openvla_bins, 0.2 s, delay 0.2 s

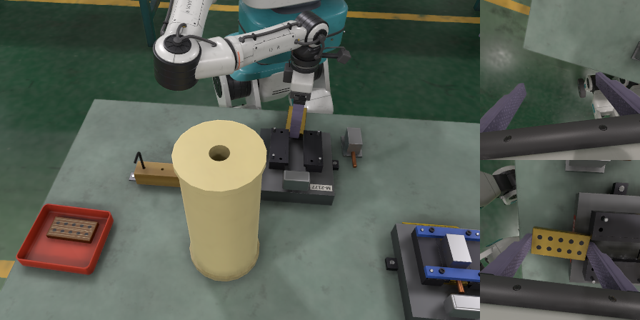R 147 -109 1053, -1 65 76, -18 75 -64, 100. L 605 -295 904, 0 65 76, -94 26 -22, 128. Base. Camera 790, 0 -65 -76

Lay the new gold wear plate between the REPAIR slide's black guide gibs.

127 131 126 128 124 124 179 128 128 128 128 128 128 255 128 128 128
